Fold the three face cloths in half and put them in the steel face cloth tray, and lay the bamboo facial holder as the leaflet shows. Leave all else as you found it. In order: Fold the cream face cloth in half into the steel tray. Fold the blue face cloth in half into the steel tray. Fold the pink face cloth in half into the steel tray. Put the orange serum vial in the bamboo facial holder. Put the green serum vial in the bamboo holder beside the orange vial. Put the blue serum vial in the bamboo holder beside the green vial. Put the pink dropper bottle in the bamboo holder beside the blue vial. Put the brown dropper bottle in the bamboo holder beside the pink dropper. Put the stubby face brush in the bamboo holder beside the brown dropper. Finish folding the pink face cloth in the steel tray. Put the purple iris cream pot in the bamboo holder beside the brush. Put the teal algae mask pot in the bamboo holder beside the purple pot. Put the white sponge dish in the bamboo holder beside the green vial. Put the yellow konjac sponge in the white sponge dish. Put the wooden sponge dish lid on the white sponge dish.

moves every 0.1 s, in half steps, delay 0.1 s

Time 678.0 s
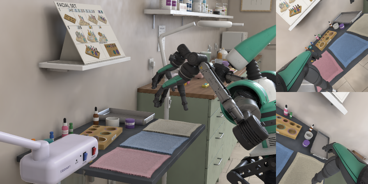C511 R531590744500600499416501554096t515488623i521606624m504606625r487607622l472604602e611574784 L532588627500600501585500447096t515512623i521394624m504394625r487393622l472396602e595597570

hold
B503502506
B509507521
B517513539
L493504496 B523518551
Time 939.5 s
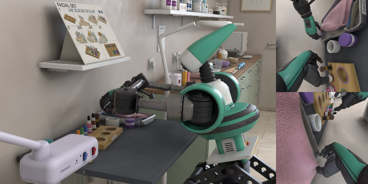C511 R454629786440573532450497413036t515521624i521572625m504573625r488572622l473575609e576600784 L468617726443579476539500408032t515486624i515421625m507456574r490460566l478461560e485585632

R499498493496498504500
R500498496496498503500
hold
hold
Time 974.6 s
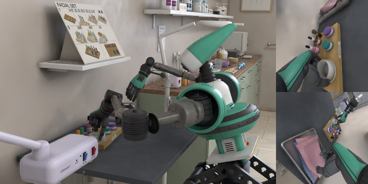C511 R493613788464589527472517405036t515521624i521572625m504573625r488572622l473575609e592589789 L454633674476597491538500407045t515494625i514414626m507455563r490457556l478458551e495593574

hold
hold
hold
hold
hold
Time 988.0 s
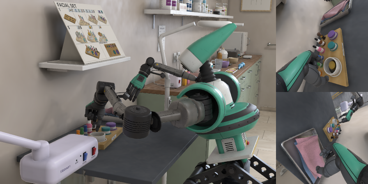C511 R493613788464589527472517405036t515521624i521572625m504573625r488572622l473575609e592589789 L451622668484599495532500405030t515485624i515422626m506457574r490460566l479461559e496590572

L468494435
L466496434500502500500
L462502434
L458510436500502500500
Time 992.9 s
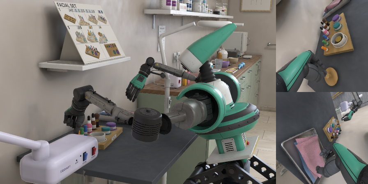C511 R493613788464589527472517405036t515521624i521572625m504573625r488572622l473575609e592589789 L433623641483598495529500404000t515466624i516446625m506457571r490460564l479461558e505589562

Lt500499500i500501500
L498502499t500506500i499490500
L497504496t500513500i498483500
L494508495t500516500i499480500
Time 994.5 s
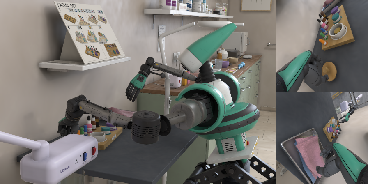C511 R493613788464589527472517405036t515521624i521572625m504573625r488572622l473575609e592589789 L427633637483598495529500404026t515482624i515425625m506456575r490460566l479461560e504592563

L496516498
L498514499
L500512500
L500508500
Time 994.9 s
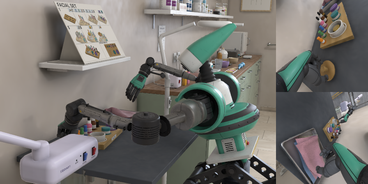C511 R493613788464589527472517405036t515521624i521572625m504573625r488572622l473575609e592589789 L426637637483598495529500404026t515482624i515425625m506456575r490460566l479461560e504593563

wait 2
Lt500498500i500501500
Lt500494500i500505500
hold
Lt500495500i500505500
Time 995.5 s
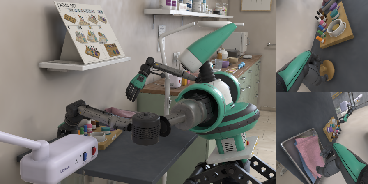C511 R493613788464589527472517405036t515521624i521572625m504573625r488572622l473575609e592589789 L426637637483598495529500404023t515479624i515426626m506456574r490460566l479461560e504593563

Lt500496500i500505500
Lt500496500i500505500
Lt500496500i500506500
Lt500496500i500506500
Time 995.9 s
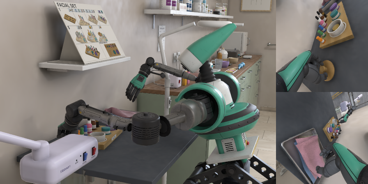C511 R493613788464589527472517405036t515521624i521572625m504573625r488572622l473575609e592589789 L426637637483598495529500404014t515474624i515433626m506456574r490460566l479461560e504593563

Lt500496500i500506500
Lt500499500
Lt501496499i501506498m500500499r500500499l500500499
Lt501490497i502510496m500500497r500500497l500500498
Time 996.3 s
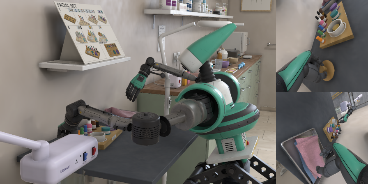C511 R493613788464589527472517405036t515521624i521572625m504573625r488572622l473575609e592589789 L426637637483598495529500404009t515471625i515438626m506456574r490460566l479461560e504593563

Lt501485495i502513495l501500497
Lm500500497r500500497
Lt501487496m500500497r500500497l501499497
Lt501488497m500500497r500500497
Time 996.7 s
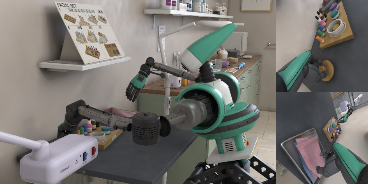C511 R493613788464589527472517405036t515521624i521572625m504573625r488572622l473575609e592589789 L426637637483598495529500404005t515468624i516441624m506456572r490460563l479461557e504593563

Lm500500497r500500497l500500498
Lm500500497r500500497l500500498
L503492499
L504480500m500500497r500499498l500499498
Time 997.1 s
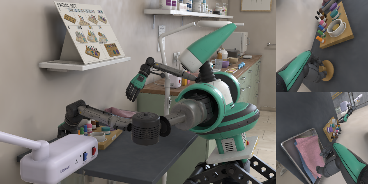C511 R493613788464589527472517405036t515521624i521572625m504573625r488572622l473575609e592589789 L426637637483598495529500404005t515468624i516441624m507456568r490460559l479461554e504593563

L505470503
L505466503m500500497
L509466505r499499499l500499499
L513466509
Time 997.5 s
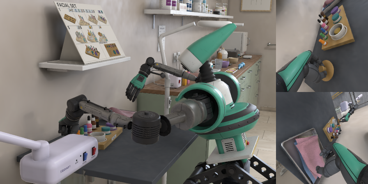C511 R493613788464589527472517405036t515521624i521572625m504573625r488572622l473575609e592589789 L427632637483598495529500404005t515468624i516441624m507456564r491459557l479460552e504592563

L520468514
L526470520501500498500m500499499r500498499l500499499
L529472526
L532474530
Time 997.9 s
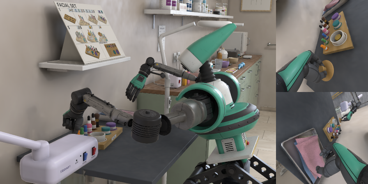C511 R493613788464589527472517405036t515521624i521572625m504573625r488572622l473575609e592589789 L432625641484599495529500404005t515468624i516441624m507455563r490458556l478458551e504591563

L536476532
L537476532503500499500
L536480536e496490504
L532484539501498498500
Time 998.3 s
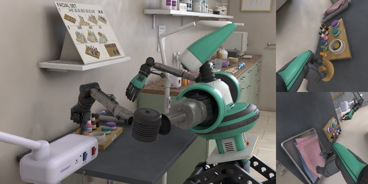C511 R493613788464589527472517405036t515521624i521572625m504573625r488572622l473575609e592589789 L439620647484599496529501404005t515468624i516441624m507455562r490457556l478458551e504590563

L529490544500498500500
L527496548500498500500
L526498547
L526498547500498500500
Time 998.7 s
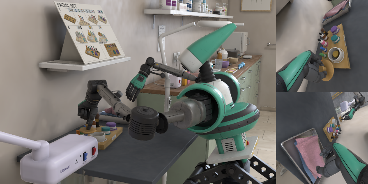C511 R493613788464589527472517405036t515521624i521572625m504573625r488572622l473575609e592589789 L446618657484599496530501405005t515468624i516441624m507455562r490457556l478458551e502589565

L524498546
L522500545500498500500
L520504539
L517508533502498501500
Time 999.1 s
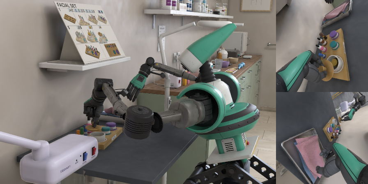C511 R493613788464589527472517405036t515521624i521572625m504573625r488572622l473575609e592589789 L450618665484599496531501405005t515468624i516441624m507455562r490457556l478458551e498590570

L512514529
L509518522e492498512
L506522519
L503520515
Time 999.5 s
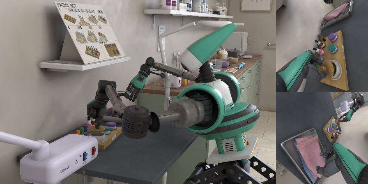C511 R493613788464589527472517405036t515521624i521572625m504573625r488572622l473575609e592589789 L453622672484599496532501405005t515468624i516441624m507455562r490457556l478458551e496590573

L503516508
hold
hold
hold
